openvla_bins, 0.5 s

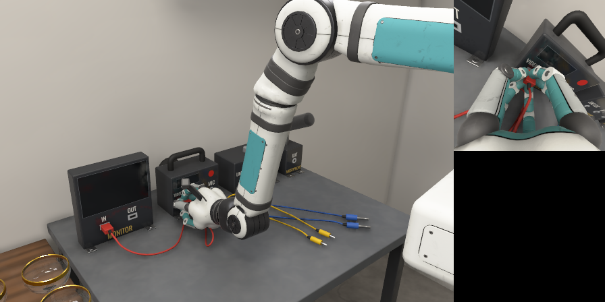R -104 132 1058, -59 -4 81, 80 9 59, 13, tips 0 -15 146, 11 -3 146, 9 14 146, -8 10 145, -12 -2 145. Base. Camera 573, 1 -92 -38

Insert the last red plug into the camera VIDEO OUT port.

130 130 126 128 128 128 26 128 128 128 128 128 128 128 128 128 128 127 127 128 129 127 128 128 128
